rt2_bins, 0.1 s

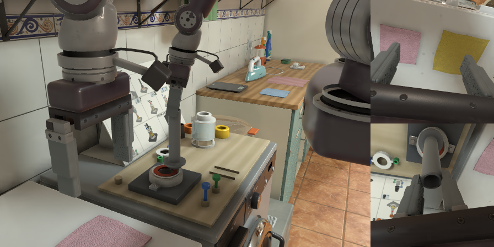R 474 -21 1084, 15 6 -99, -39 92 -1, 30. L 364 374 1130, 0 0 -100, 0 100 0, 94. Base. Camera 85 666 1339, 43 -83 -35, -89 -46 2

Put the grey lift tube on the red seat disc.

0 133 130 128 128 128 128 255 128 128 128 128 128 128 0 128 128 128
